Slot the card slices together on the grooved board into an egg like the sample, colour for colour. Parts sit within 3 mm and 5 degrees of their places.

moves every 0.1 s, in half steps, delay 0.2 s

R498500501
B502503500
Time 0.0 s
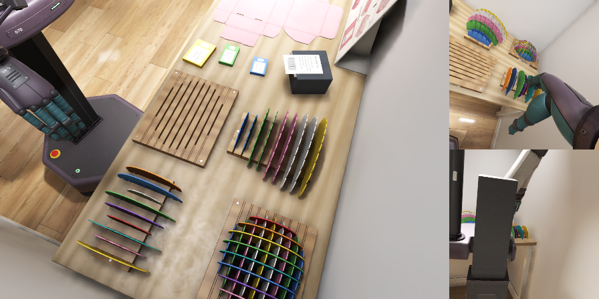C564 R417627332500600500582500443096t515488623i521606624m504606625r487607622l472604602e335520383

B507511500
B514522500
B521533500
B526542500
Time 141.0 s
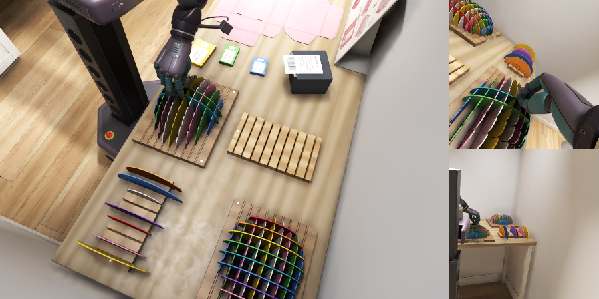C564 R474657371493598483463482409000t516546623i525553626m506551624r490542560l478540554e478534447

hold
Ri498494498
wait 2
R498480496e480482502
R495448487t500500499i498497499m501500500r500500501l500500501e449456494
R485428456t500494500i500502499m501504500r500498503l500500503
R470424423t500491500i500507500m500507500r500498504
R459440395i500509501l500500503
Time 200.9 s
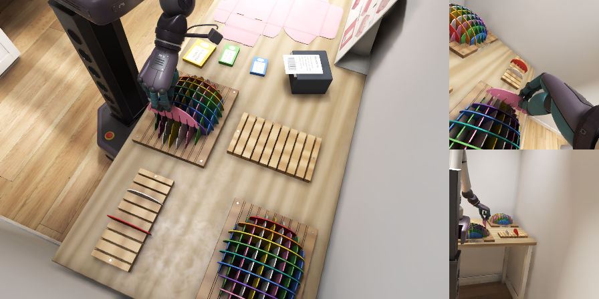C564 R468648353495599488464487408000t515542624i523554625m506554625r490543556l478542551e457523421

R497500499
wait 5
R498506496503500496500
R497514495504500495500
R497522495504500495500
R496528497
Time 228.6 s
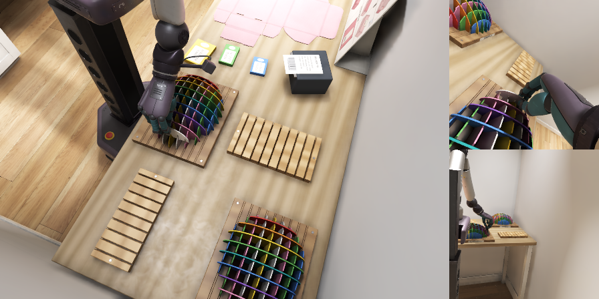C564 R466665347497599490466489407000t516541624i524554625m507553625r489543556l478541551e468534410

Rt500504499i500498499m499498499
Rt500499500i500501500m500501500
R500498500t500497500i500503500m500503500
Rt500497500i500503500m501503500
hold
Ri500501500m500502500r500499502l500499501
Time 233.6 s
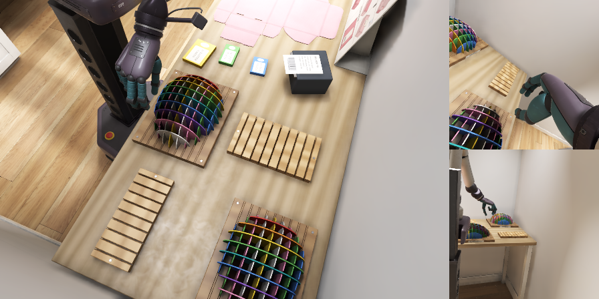C564 R460634350493598484464483408036t515521625i524572625m506573625r490541565l478540559e443515428

Rr500499501
hold
hold
hold
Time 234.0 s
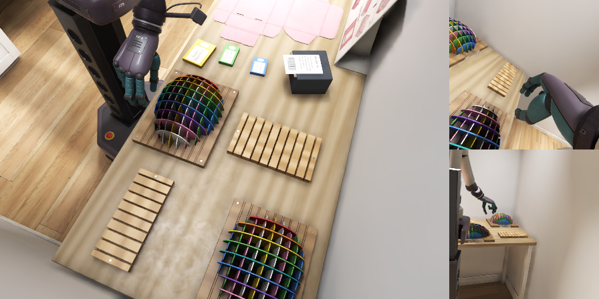C564 R460633350493598484464483408037t515521625i524572625m506573625r490540566l479539559e443515428

hold
hold
hold
hold
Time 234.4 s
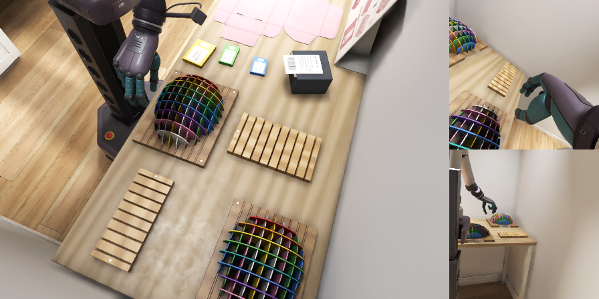C564 R460633350493598484464483408037t515521625i524572625m506573625r490540566l479539559e443515428

hold
hold
hold
hold
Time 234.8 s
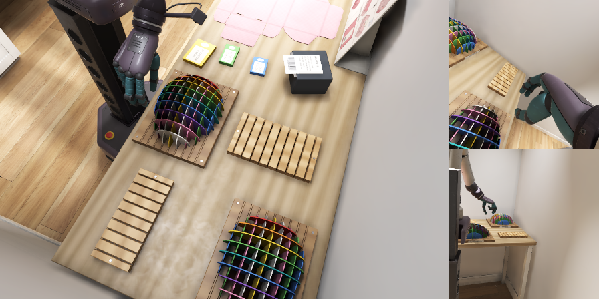C564 R460633350493598484464483408037t515521625i524572625m506573625r490540566l479539559e443515428

done
